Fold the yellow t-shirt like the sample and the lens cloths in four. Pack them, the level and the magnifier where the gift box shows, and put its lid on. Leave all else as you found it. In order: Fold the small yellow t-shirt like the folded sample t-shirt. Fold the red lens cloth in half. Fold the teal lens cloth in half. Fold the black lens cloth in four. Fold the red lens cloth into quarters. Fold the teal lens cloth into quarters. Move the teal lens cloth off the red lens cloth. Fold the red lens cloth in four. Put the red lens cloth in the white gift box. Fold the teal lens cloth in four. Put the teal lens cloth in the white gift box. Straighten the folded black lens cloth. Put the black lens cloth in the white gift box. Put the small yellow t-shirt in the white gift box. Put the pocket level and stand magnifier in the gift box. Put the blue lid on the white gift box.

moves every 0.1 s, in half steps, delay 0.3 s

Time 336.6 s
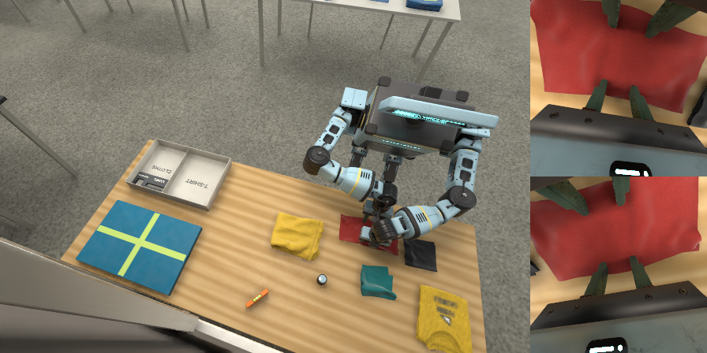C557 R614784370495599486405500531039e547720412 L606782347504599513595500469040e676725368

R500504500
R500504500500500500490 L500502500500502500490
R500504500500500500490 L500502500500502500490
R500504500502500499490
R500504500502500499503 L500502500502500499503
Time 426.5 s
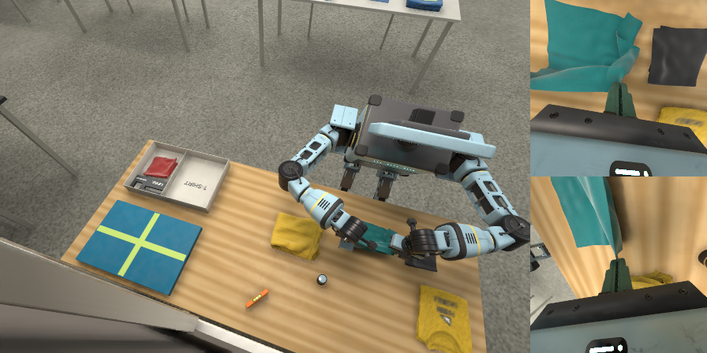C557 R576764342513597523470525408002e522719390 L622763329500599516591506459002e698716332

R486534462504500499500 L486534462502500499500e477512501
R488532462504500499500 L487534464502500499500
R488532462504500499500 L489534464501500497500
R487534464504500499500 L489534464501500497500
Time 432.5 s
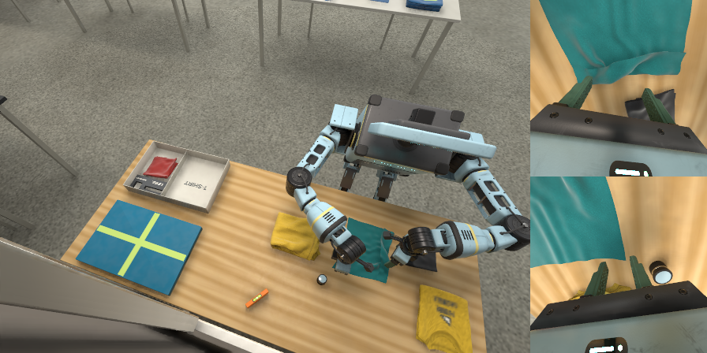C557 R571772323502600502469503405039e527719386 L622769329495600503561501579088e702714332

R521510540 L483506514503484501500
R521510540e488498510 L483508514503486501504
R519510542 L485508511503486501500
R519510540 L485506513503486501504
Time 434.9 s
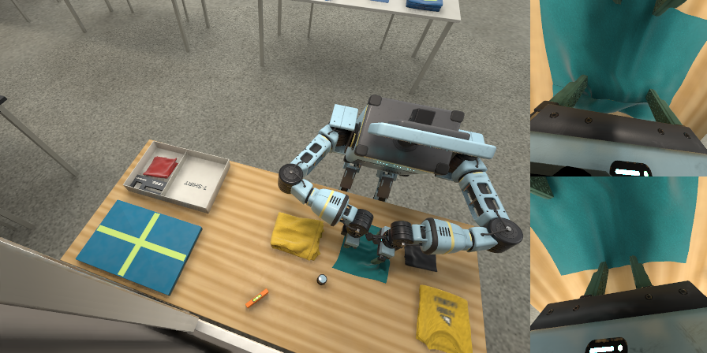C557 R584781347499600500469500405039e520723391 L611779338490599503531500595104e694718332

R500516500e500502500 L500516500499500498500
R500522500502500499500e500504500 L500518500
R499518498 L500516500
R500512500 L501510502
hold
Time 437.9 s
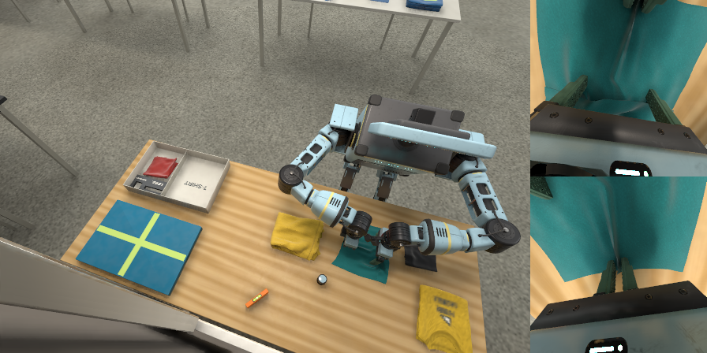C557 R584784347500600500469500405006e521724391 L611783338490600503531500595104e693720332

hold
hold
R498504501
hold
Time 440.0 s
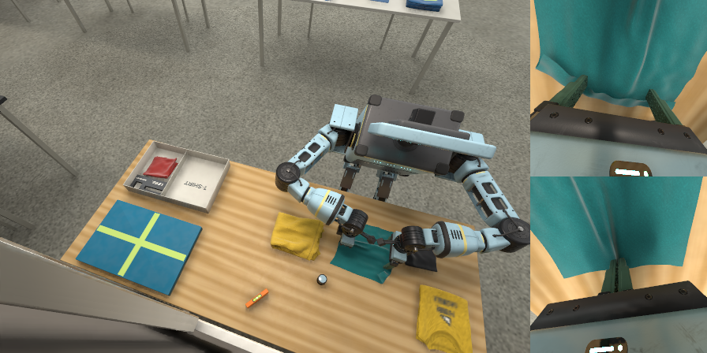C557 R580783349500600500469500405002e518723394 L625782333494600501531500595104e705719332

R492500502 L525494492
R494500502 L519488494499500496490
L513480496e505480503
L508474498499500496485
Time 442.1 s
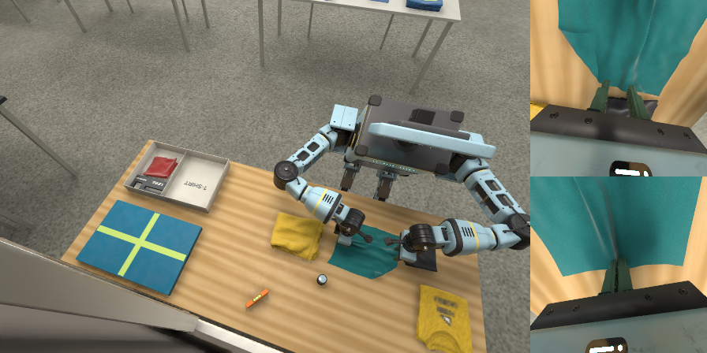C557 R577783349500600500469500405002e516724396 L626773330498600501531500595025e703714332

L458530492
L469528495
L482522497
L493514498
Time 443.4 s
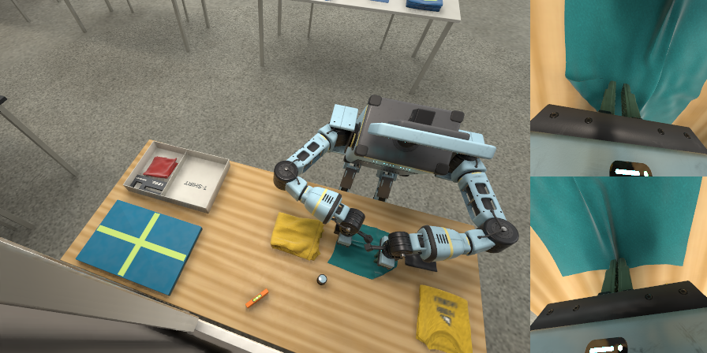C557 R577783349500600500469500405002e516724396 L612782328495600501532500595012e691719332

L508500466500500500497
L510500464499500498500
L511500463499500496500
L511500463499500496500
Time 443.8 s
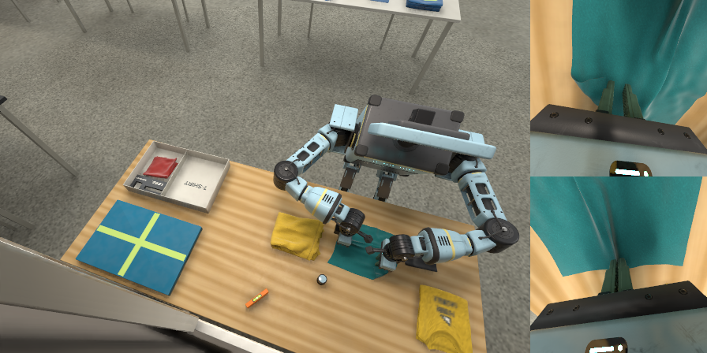C557 R577783349500600500469500405002e516724396 L613782324495600501532500595017e692720332

L511500463499500496500
L513500462498500494500e496494501
L513500462e496490501
L514498464e500496500
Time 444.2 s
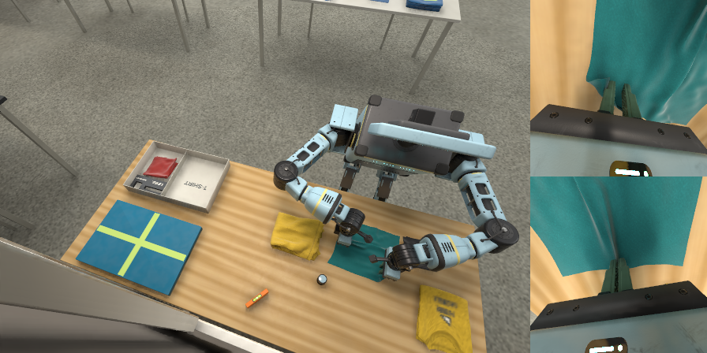C557 R577783349500600500469500405002e516724396 L615782315498600501532500595013e692720332

L514500464499500498500
L516502464
L516500466
L517500466
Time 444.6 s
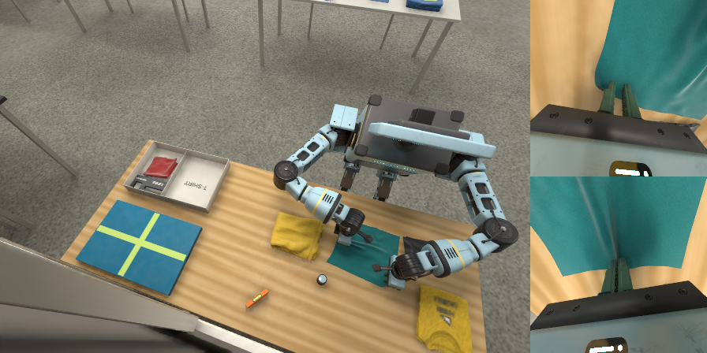C557 R577783349500600500469500405002e516724396 L618782308500600500532500595013e691719332

L515498466498500501505
L511484476
L506470486
L503466497
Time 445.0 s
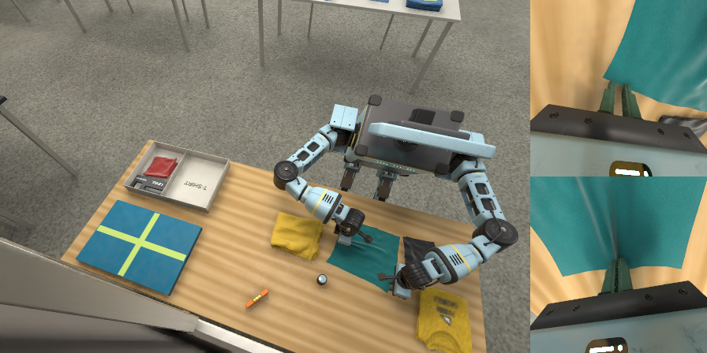C557 R577783349500600500469500405002e516724396 L622782300500600500532500595013e691720332

L504470505500500500506
L507476517
L509482529500500500505e519480500
L509486535
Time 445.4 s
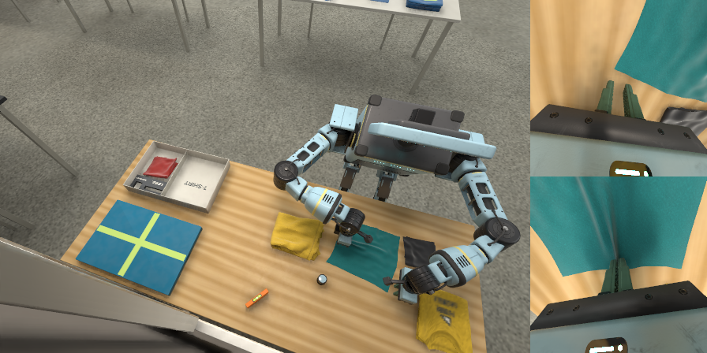C557 R577783349500600500469500405002e516724396 L623777297500600500532500595018e692718332

L509486535500500500504
L509490535
L509492535
L507498537
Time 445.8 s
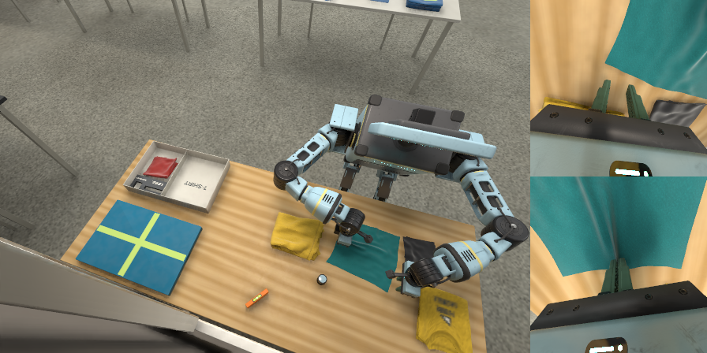C557 R577783349500600500469500405002e516723396 L625773302500600499532501595029e696714332

L507504537502500499503
L507508536
L509508535500500500500
L509508537
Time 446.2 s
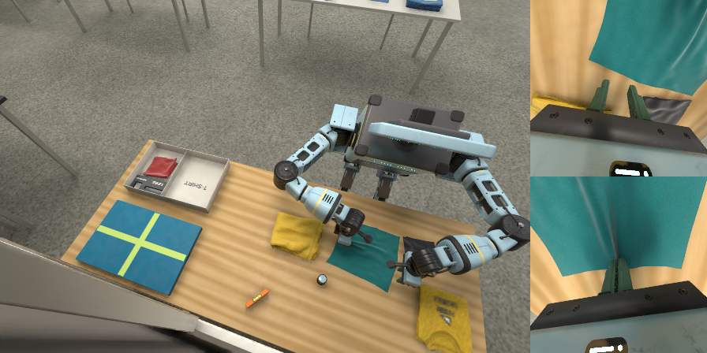C557 R577783349500600500469500405002e516724396 L627771310500600499532501595033e701713332

L507508537500500500503e513492502
L507508537e513494502
L507506536
L506506527
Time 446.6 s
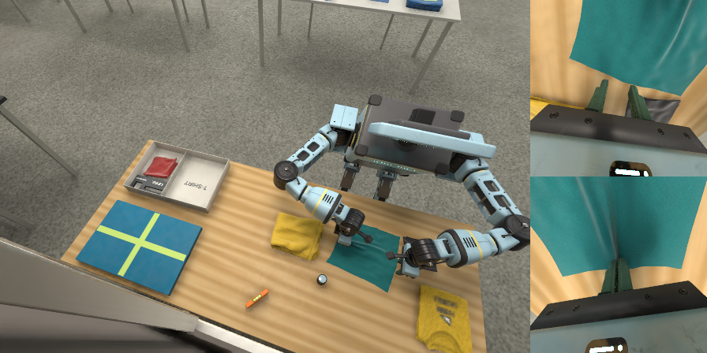C557 R577783349500600500469500405002e516724396 L629773318500600499532501595036e704714332

L504504520
L502502512
hold
hold
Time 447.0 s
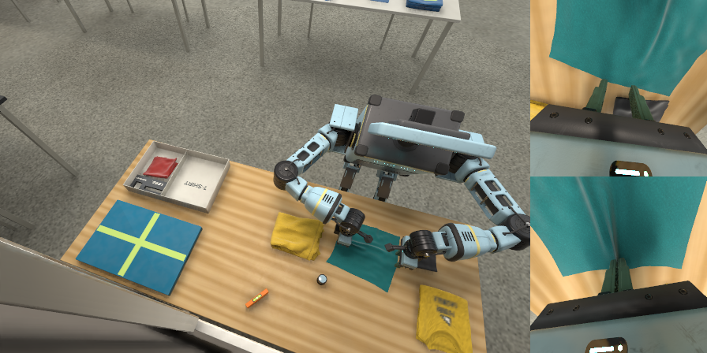C557 R577783349500600500469500405002e516724396 L630775326500600499532500595039e707713333

hold
L496508495500496500500
L491516490500492500500
L490520487500490500500
L490520488500492500500
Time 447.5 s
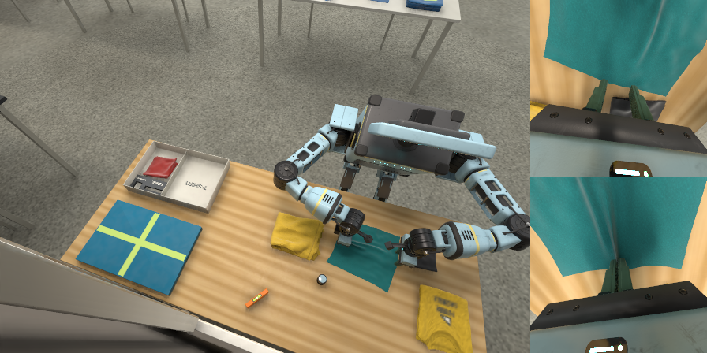C557 R577783349500600500469500405002e516724396 L630775327500600500531500595039e707714333

L494512494
L497504499500498500500
L500500500
hold
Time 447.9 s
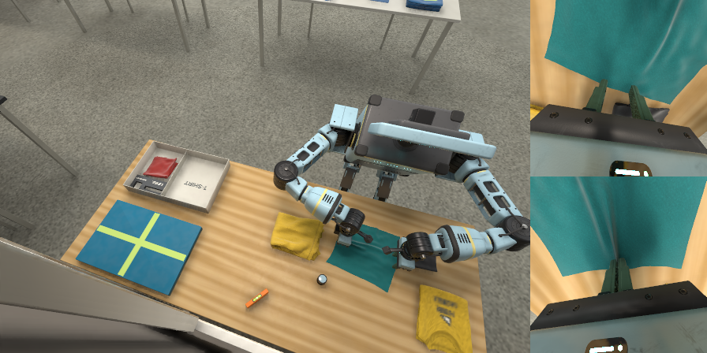C557 R577783349500600500469500405002e516724396 L628779325500600500526500597039e705716332

hold
L500508500
L500516500
L500520500
L500518500
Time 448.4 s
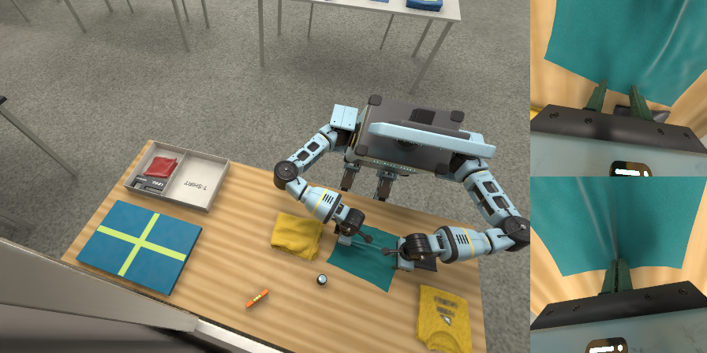C557 R577783349500600500469500405002e516724396 L628779325500600500525500597039e704716332

L500512500
hold
hold
hold
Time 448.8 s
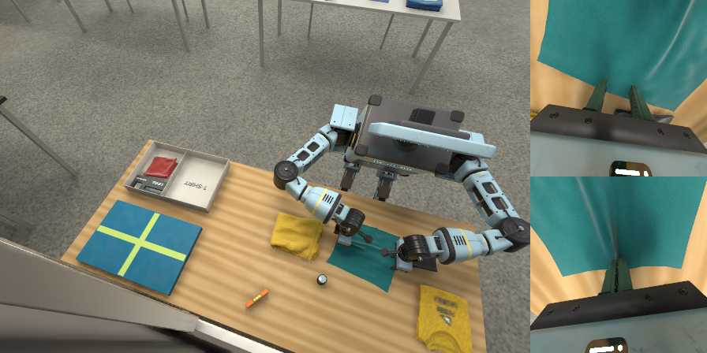C557 R577783349500600500469500405002e516724396 L628783325500600500525500597039e704718332

L500504500501500502492
hold
L500504500502500499491
hold
hold
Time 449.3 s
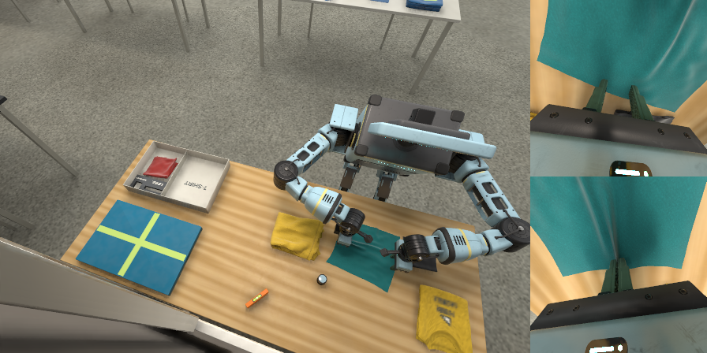C557 R577783349500600500469500405002e516724396 L628783325500600499525501597039e704718332

hold
L501504502500500500495
hold
hold
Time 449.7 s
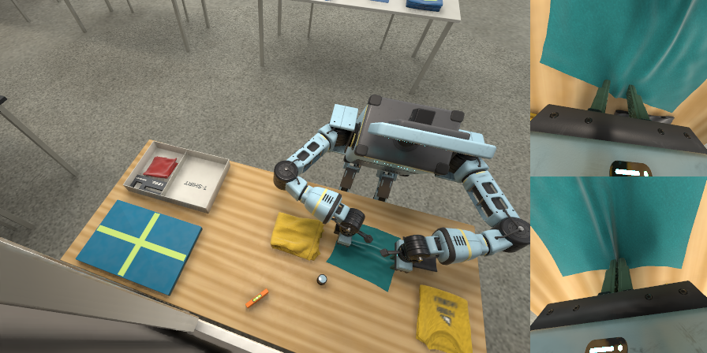C557 R577783349500600500469500405002e516724396 L628783324500600500525500597030e704718332

L502504499502500499492
hold
hold
hold
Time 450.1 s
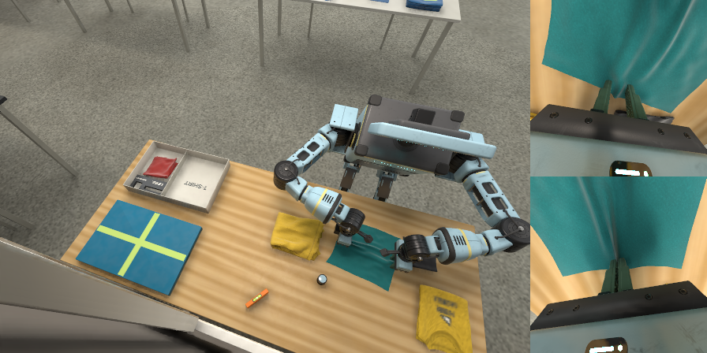C557 R577783349500600500469500405002e516724396 L628783325500600499524501597025e704718332

L501504502500500500494
hold
hold
L502504499500500500495
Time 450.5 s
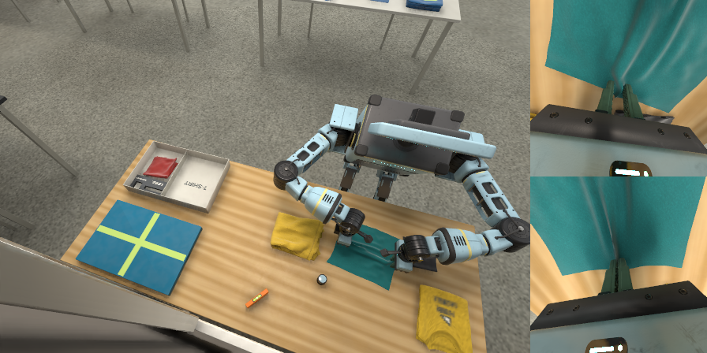C557 R577783349500600500469500405002e516724396 L628783325500600500524500597012e704718332

hold
hold
hold
hold
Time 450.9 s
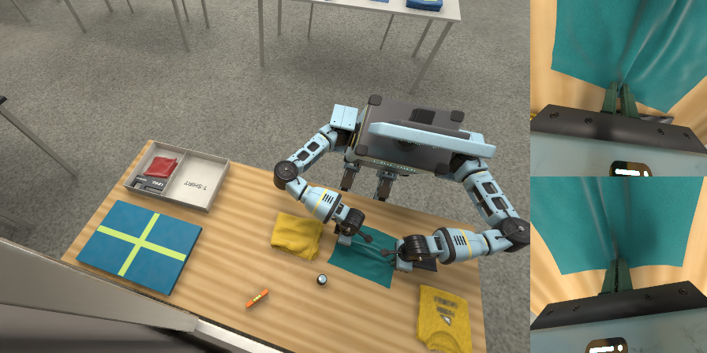C557 R577783349500600500469500405002e516724396 L628783325499600500524501597009e704718332

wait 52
R499492498 L503494501502502499500
R499482498 L503482503502504499500e503484501
R499472498 L504468505500506500500
R498466501 L505460509499508498500
R501464502 L505456511500508500500
R501464504 L506458513500506500500
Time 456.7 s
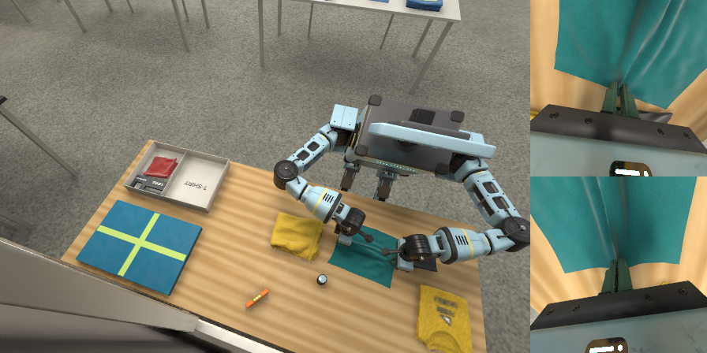C557 R577780349500600500469500405002e516722396 L628779325500600500527500596009e705716332

R503462510e501472502 L507460517
R505462515 L507462521
R505462517 L508464525
R505464517 L507464523
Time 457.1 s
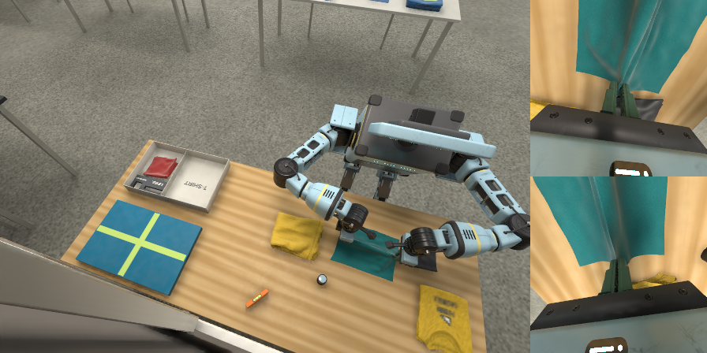C557 R577771350500600500469500405002e516717396 L630770328500600500531500595009e707711333

R505464515 L509464522e508476506
R505464517 L508462525e506474506
R506466519 L508464527e506476506
R509466522 L511468528
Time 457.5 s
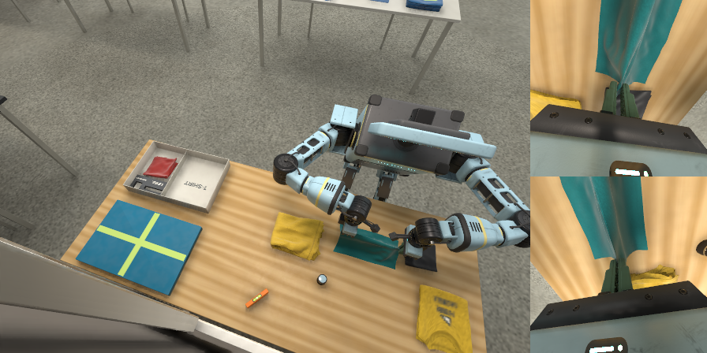C557 R579764353500600500469500405002e515714397 L631763333500600500531500595009e709708334

R510470526 L513472529
R511474528 L514474531
R513476529 L515474533
R513476529502500499500 L514476531
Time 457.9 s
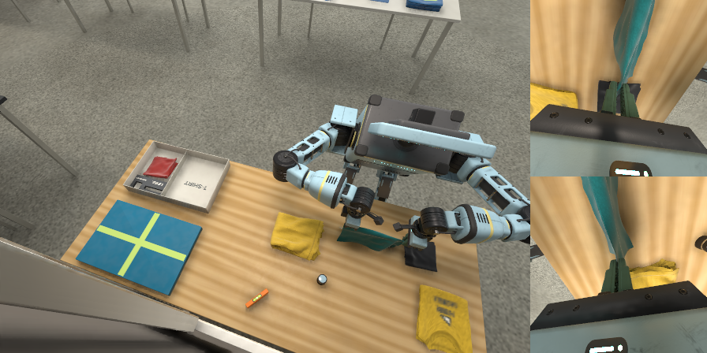C557 R580757358500600500469500405002e515710398 L634755339500600500531500595009e711703335

R509484522504500499500 L512486526504500499500
R506498513508500498500 L509498514508500498500
R499516496511500496500 L501514497511500496500
R494530481513500496500 L495528483513500496500
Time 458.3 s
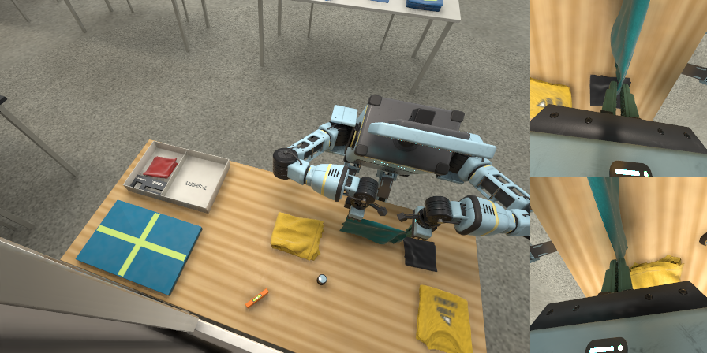C557 R583751364500600501469501405002e515707399 L637750346500600500531500595009e713700336

R492534473511500496500 L490534476513500496500
R492532473510500497500e507514489 L492532473511500496500
R491530471511500496500 L491532471510500497500
R490528469511500496500 L491530471509500495500e481516493
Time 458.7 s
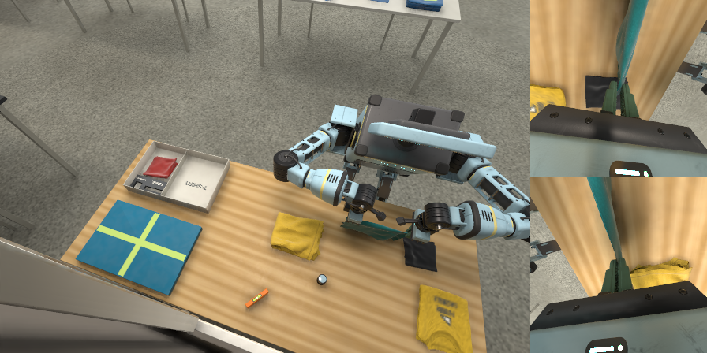C557 R582756362503599510469511406002e516711397 L636755344503599510531490594009e712704335

R489528470511500496500 L490528469511500495500e479514494
R489528470510500497500 L490528469511500496500e479518494
R490530469510500497500 L491530471510500497500
R490528469511500496500 L490528469510500497500
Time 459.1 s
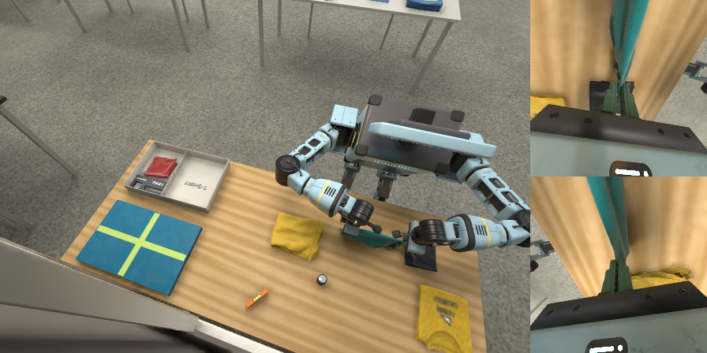C557 R581762356505598518469519407002e517713395 L634760338506598517531482593008e709708334

R490526469511500496500 L490526469511500496500
R490528469510500497500 L490528469511500496500
R490528469510500497500 L490526469510500497500
R489526470511500496500 L490528469510500497500
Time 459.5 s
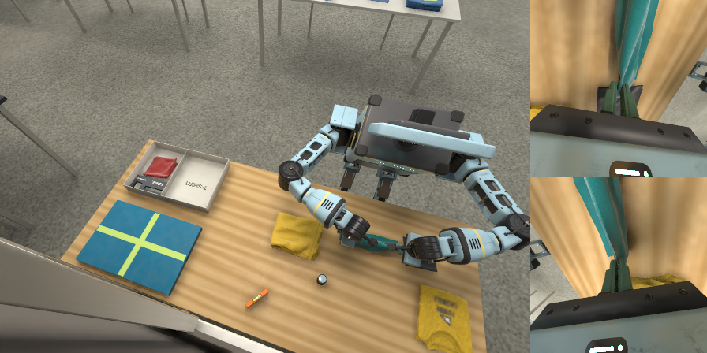C557 R578768349508596526470528409002e520718392 L632767332508596526530473591008e704712333

R490526469511500496500 L490526469511500496500
R490526469510500497500 L490528469511500496500
R490528469510500497500 L490526469510500497500
R489526472511500496500 L489526472509500495500
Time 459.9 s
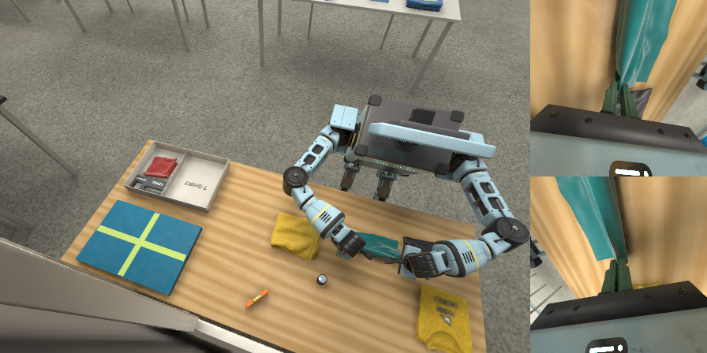C557 R576774343511593535471536411002e525722388 L630772325511593534529464589008e698717332

R490520476510500497500 L492520475509500495500
R494516481506500498500 L495516483506500498500
L497508490
R499502498
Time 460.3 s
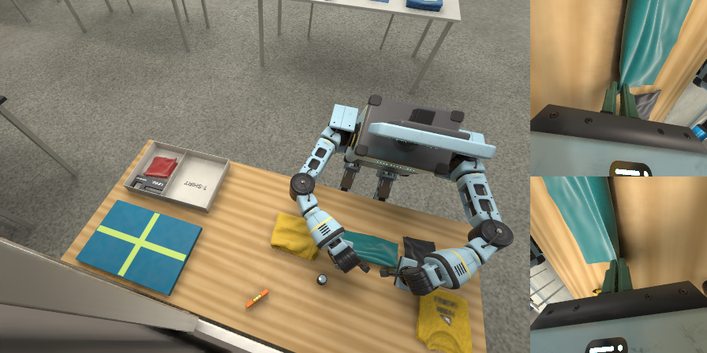C557 R574779336514590542472544415002e532726383 L628778318514590542528456585008e689722332

hold
hold
hold
hold
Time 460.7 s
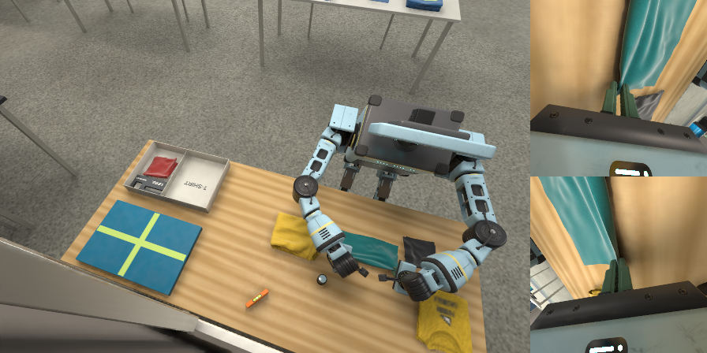C557 R573781334514589544472546416002e535728381 L627780317514589543528455585008e686724332

R499500498498500501514 L499500498498502501511
R497500497494500502524 L498502494494502502518
R498498492489500504500e485486507 L498502492489500504500e509486501
R497498490483500505503 L497500490485500505500
R495500485479500507500 L495500485481500506500
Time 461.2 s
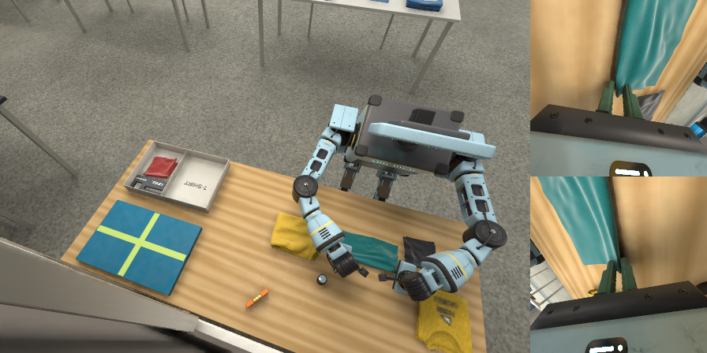C557 R573781334514589542472545415018e535728381 L627780316514590542529456585024e686724332

R493502477477500507500 L493502477477500507504
R492498473477502507500 L492498473475500508500
R491490471477502507507 L489490472478500509505
R494468473477500507500 L488468474478500509500
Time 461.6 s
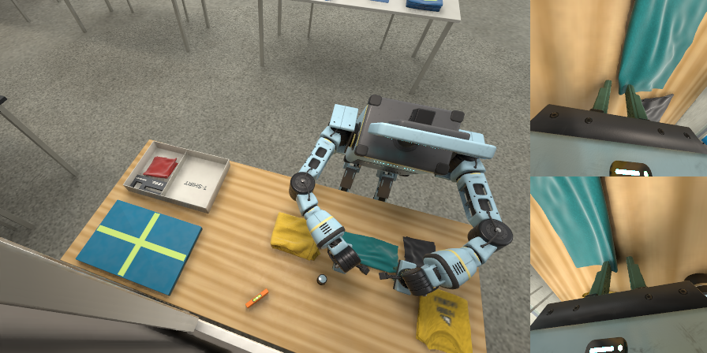C557 R572781331510595530471532410028e531725383 L626780313510595530530468590030e688721332

R497450478481500506500 L489450478479500507500
R500462487489500504500 L492462488
R501488496 L497486497496500501500
hold
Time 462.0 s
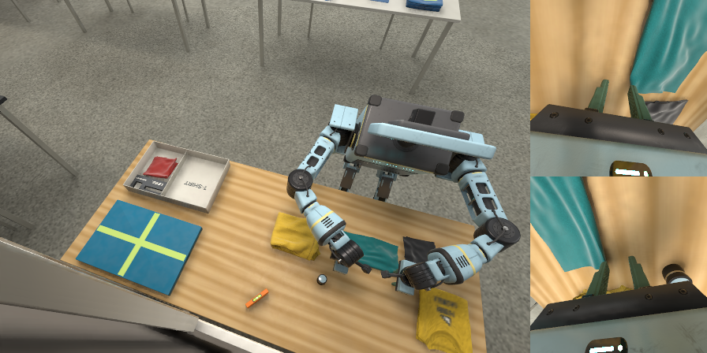C557 R571775325504599512469513406035e529720385 L624774307504599511532488594035e692716332

L500500500
R501498502
R507496510498506501500 L495498504501506502500e498494501
R516494518496516501505 L491494505499514503505e496488501
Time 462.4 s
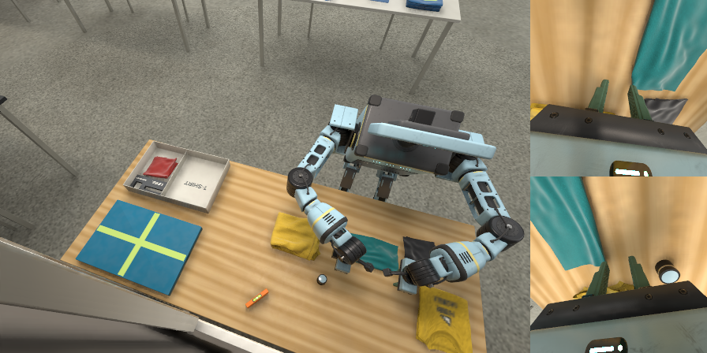C557 R571773324503599510469511406035e529720385 L623772306503599510532490594035e692715332

R526490530494524500500e481484514 L486490509495524506500
R533488540492530500500e478484517 L480490510496530508500
R535486544492532500500 L480486510496532508500
R536486543492534500500 L478486511496532508500
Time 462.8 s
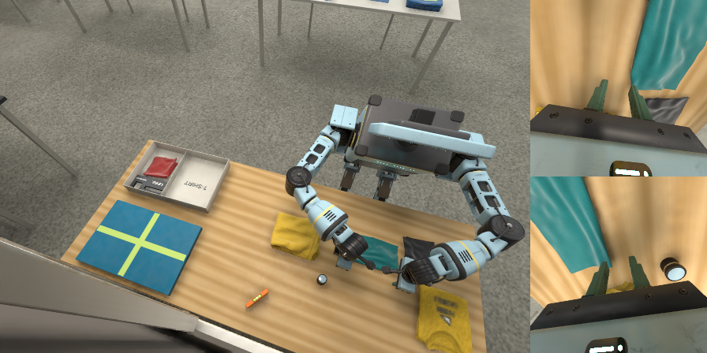C557 R573772327504600508461508408040e527719386 L622771307503600508539491592040e692714332

R536486541492534500500 L478486511496532508500
R535488539492534500500 L479488513496534508500
R533492532495534497500 L482494516500534506500
R532498523497534497500 L483498518503534503500
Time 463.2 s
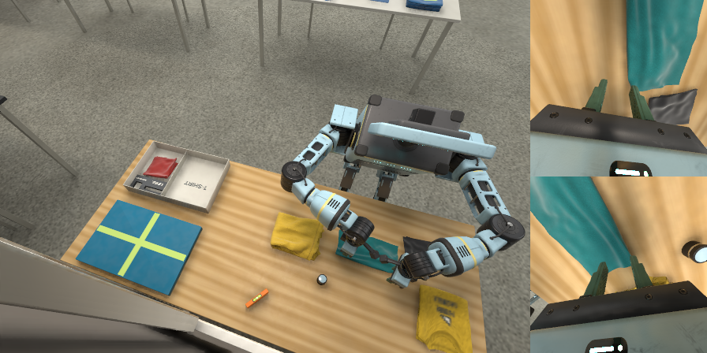C557 R582769337504600498437501422040e522716390 L617768310498600505563497578040e691713332

R531502520499534498500e510492493 L481500519503534501500
R531500518499534498500e510490493 L481502519503534501500
R531500520499534498500e510492493 L483500518503534503500
R531500520497534499500 L483500518503534503500
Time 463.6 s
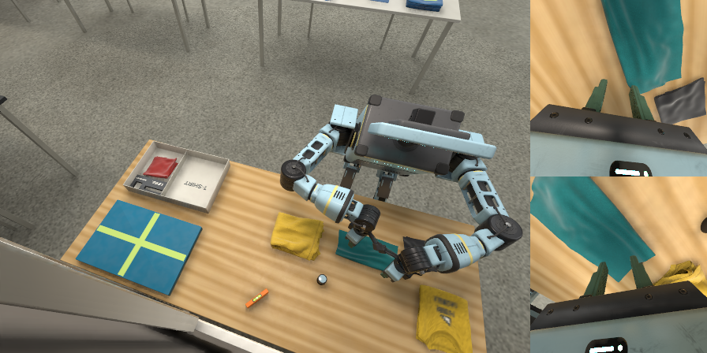C557 R588768343504600494421499438040e522715390 L613767313496600506579499561040e690714332

R531500520497534499500 L483500518503534501500
R529502518499534498500 L483502518503534501500
R528502514499534498500 L483502518503534501500
R526504511497534499500 L483504518503534501500e478498503
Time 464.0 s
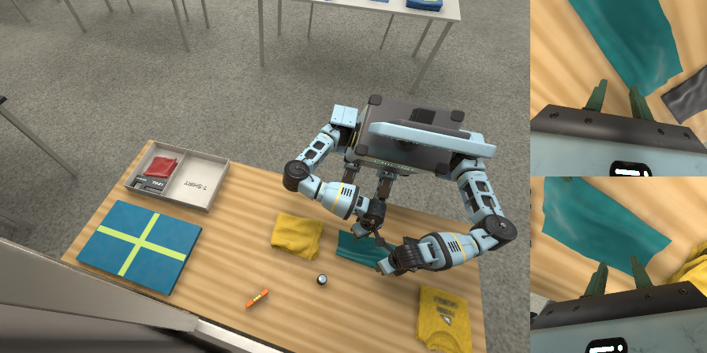C557 R596768347503600491407499464040e526713388 L609767318497600509593500536040e685715333

R523508506497534499500 L484508515503534501500
R519510500497534499500e521496487 L487510512503534501500
R516510497498536501500e521496487 L487510512504534499500
R516510497498534501500e521498487 L487512512502534499500
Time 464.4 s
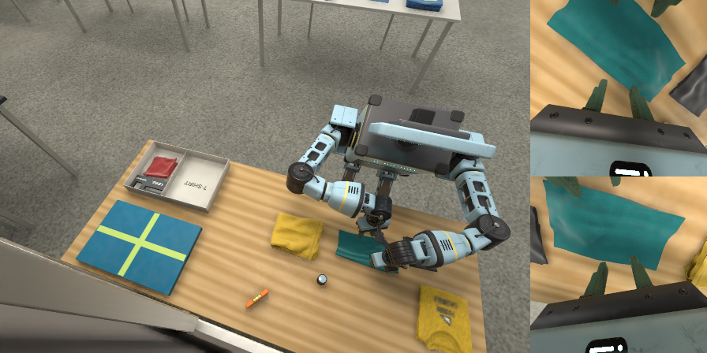C557 R601769350501599489401500486040e528712386 L605768321499599511599500513040e682715333

R516512499497534499500e523502487 L485512513503534501500
R516512499497534499500 L487510512503532501500
R514510498500528500500 L489508512502526499500
R510506499500518500500 L492506507500520500500
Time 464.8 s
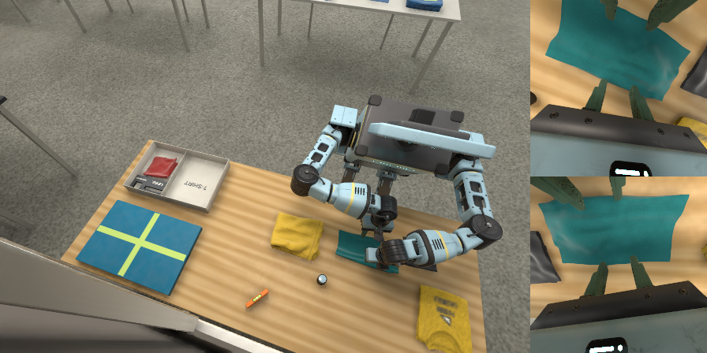C557 R605771349498599487401500513040e533712383 L602770324502599513599500487040e677717334

R504504499500510500500 L497504503500510500500
R502502499
hold
hold
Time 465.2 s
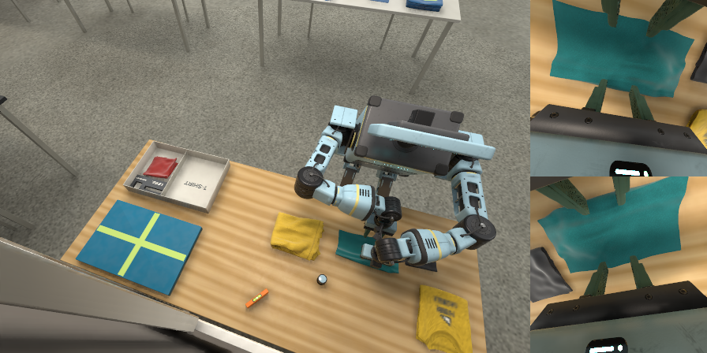C557 R608773349496599487405500531040e536713381 L600772326504599513595500469040e674719335

R497512499 L497514499
R496524495 L497526499
R496530495 L498532501500502500500
R498528494 L497528499e494506502
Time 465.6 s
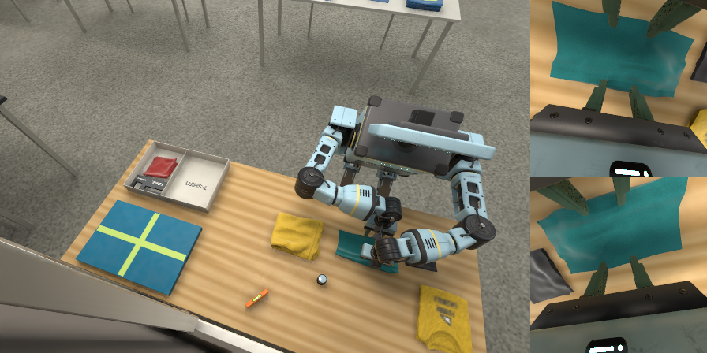C557 R608773349496599487405500532040e537713381 L600772326504599513595500469040e674719335

R499518498 L498516501e501502502
L500506500
hold
hold
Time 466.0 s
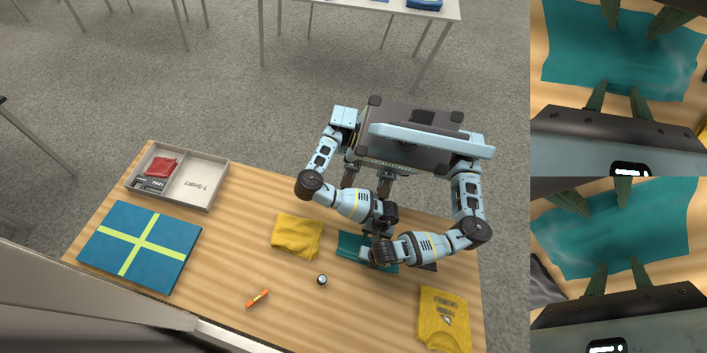C557 R607779348496599487405500532040e536716380 L600778326504599513595500468040e673722335

L500498500
hold
hold
L500498500
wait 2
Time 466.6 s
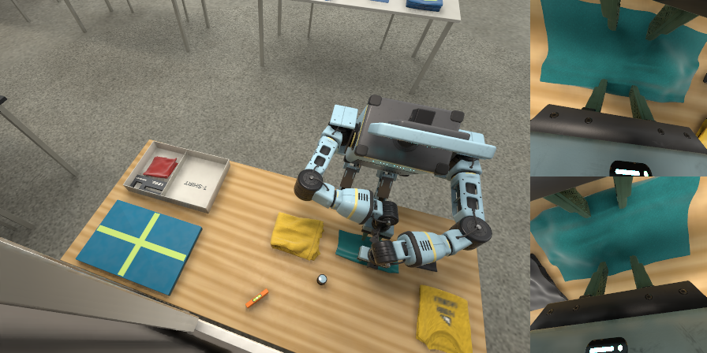C557 R607780348496599487405500531040e537716380 L600779326504599513595500468040e673722335

hold
R499510498 L500510500
R499520498 L501518502
R500522500 L501522502
R500520500499498503500 L500518500500498500497
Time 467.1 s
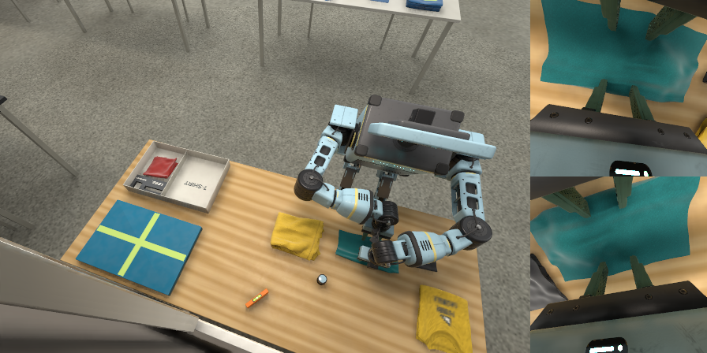C557 R607780348496599487405500531040e537716380 L600778326504599513595500468040e673722335

R500512500 L500512500500498500509
R500504500500500500500 L500506500
R500502500499502498497
R500502500500500500509
